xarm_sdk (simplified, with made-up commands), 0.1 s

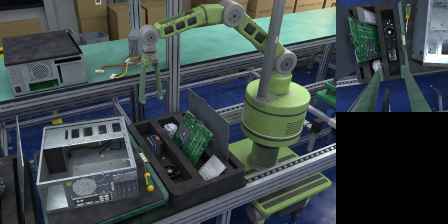R 190 695 1087, 0 0 -100, 0 100 0, 70. Camera -1045 1199 1846, 76 -37 -53, -44 -90 0
arm.set_servo_cartesian([190.0, 694.7, 1086.9, 179.7, 0.0, 179.9])
arm.set_gripper_position(422)

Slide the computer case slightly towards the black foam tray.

finish()
